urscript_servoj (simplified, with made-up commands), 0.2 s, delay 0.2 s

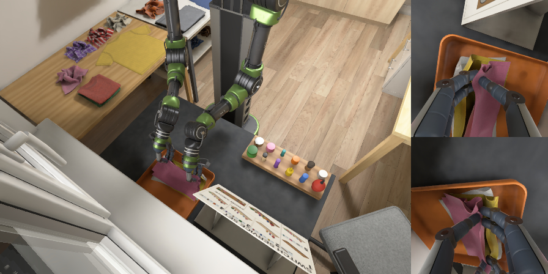R joints -31 12 82 -28 -47 -134, 591 46 49, 22 14 -97, -98 3 -21, 0, tips 0 -6 145, 12 9 148, -12 9 147. L joints -9 3 93 -29 -47 -156, 592 215 48, 21 21 -96, 96 12 24, 0, tips 0 7 145, 12 -8 147, -12 -8 146. Torso joints 623. Base. Camera 831 509 1000, -40 -34 -85, -56 83 -7
right: servoj([-0.5465, 0.2079, 1.4299, -0.4826, -0.8227, -2.3429])
right: rq_move(255)
right: set_thumb([0.000, -0.006, 0.145])
right: set_index([0.012, 0.009, 0.148])
right: set_middle([-0.012, 0.009, 0.147])
left: servoj([-0.1543, 0.0460, 1.6162, -0.5057, -0.8203, -2.7240])
left: rq_move(255)
left: set_thumb([0.000, 0.007, 0.145])
left: set_index([0.012, -0.008, 0.147])
left: set_middle([-0.012, -0.008, 0.146])
set_torso([0.623])
set_base([0.000, 0.000, 0.0000])

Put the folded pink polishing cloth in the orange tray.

right: servoj([-0.5599, 0.1775, 1.4553, -0.4963, -0.8260, -2.3239])
right: rq_move(254)
right: set_thumb([0.000, 0.008, 0.138])
right: set_index([0.012, -0.006, 0.142])
right: set_middle([-0.012, -0.003, 0.142])
left: servoj([-0.1595, 0.0121, 1.6434, -0.5147, -0.8175, -2.7130])
left: set_thumb([0.000, -0.004, 0.139])
left: set_index([0.012, 0.004, 0.142])
left: set_middle([-0.012, 0.001, 0.142])
set_base([0.000, 0.000, -0.0001])
